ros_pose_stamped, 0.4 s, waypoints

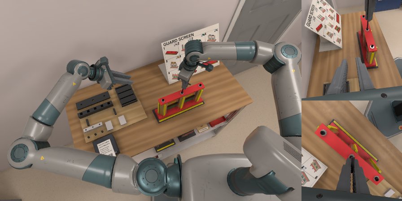R 537 74 272, -1 0 -100, -84 54 1, 5. L 524 360 352, 29 -64 -71, -91 -41 0, 22. Base. Camera 24 229 1084, 46 3 -89, 1 -100 -3
right_pose: {position: {x: 0.5366, y: 0.0737, z: 0.2717}, orientation: {x: 0.481, y: -0.877, z: -0.001, w: 0.003}}
right_gripper: {position: 0.0055}
left_pose: {position: {x: 0.5237, y: 0.3601, z: 0.3524}, orientation: {x: 0.776, y: -0.501, z: 0.321, w: 0.208}}
left_gripper: {position: 0.0217}
base: {forward: 0.0000, left: 0.0000, turn_left: 0.000}

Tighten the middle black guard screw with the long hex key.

right_pose: {position: {x: 0.5378, y: 0.0729, z: 0.2727}, orientation: {x: 0.533, y: -0.846, z: -0.001, w: 0.004}}
right_gripper: {position: 0.0001}
left_pose: {position: {x: 0.5235, y: 0.3600, z: 0.3525}, orientation: {x: 0.776, y: -0.502, z: 0.321, w: 0.207}}
